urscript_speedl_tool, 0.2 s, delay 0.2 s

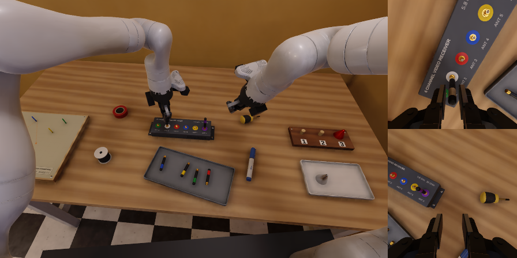R 145 478 460, -18 89 43, 92 0 40, 27. L -108 572 507, 0 100 0, 35 0 -94, 18. Camera 670, 0 79 61, 100 0 0

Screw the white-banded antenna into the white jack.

speedl(in_tool([0.000, 0.000, 0.000, 0.00, 0.00, 0.00]), a=5) # right
rq_move(175) # right
speedl(in_tool([-0.001, 0.002, 0.002, 0.02, -0.01, -1.15]), a=5) # left
rq_move(203) # left
